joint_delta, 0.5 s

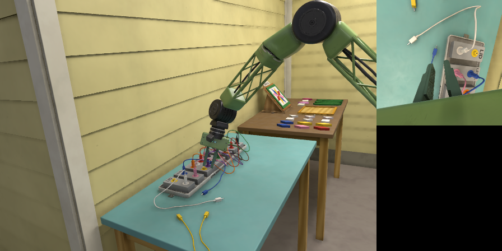R joints 2 38 99 35 39 36, 907 54 927, 17 36 -92, 88 37 30, 22. Torso joints 554. Base. Camera 357 969 1400, 55 -80 -26, -83 -55 -8

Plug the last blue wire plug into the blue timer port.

R568571494785708502500 B500500500
